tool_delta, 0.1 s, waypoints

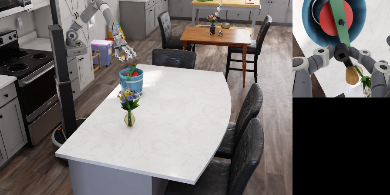R -194 906 2476, 31 92 -24, 82 -38 -43, 22, tips 0 -23 175, 30 95 176, 0 23 177, -30 95 177. Base. Camera 1234, -1 46 89, 100 1 0

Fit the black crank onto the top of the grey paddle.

R510514502515500531485t500526488i500501500m500459479r500501499 B500500500
